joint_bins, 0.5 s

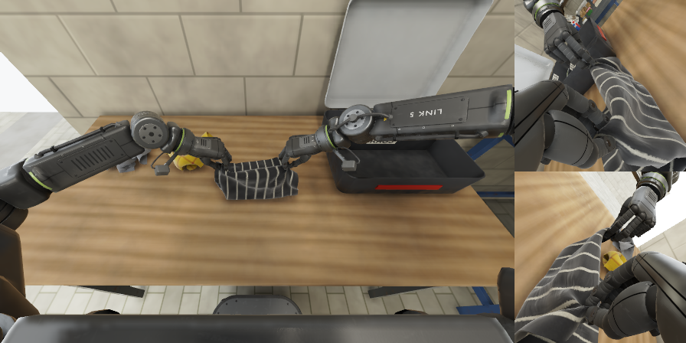R joints 117 45 -136 111 -29 22 105, 474 -92 135, 15 17 -97, 4 98 18, 0, tips 14 38 102, 19 48 105, 5 45 104, -9 36 47, -18 35 43. L joints 66 56 -71 114 97 -50 -37, 468 102 134, 16 -16 -97, -11 98 -18, 0, tips 15 -37 103, 21 -48 106, 5 -44 104, -9 -36 47, -18 -35 43. Torso joints 706. Base. Head 0 52. Camera 129 0 549, 61 0 -79, 0 -100 0

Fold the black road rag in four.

101 106 145 82 139 153 118 0 128 128 128 128 128 128 128 128 128 128 128 128 128 128 128 125 115 128 95 136 121 116 1 128 128 128 128 128 128 128 128 128 128 128 128 128 128 128 128 128 128 128 128 128
